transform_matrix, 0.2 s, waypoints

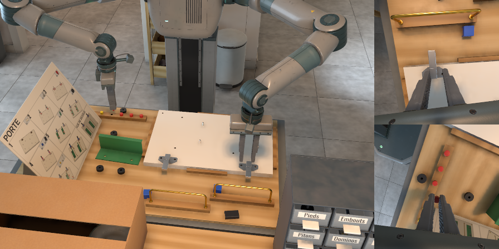R 417 -236 886, 0 0 -100, 97 23 0, 11. L 644 285 891, 1 0 -100, 8 -100 0, 27. Base. Camera 1726 241 1935, -76 -11 -65, -14 99 -1
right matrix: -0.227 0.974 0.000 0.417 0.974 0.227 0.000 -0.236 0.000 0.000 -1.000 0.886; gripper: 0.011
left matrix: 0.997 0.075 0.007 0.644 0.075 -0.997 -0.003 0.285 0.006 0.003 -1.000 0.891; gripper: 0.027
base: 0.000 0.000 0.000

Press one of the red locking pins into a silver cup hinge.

right matrix: -0.137 0.991 0.001 0.503 0.991 0.137 0.000 -0.143 0.000 0.001 -1.000 0.921; gripper: 0.000
left matrix: 0.967 0.255 0.006 0.655 0.255 -0.967 -0.001 0.261 0.006 0.002 -1.000 0.932
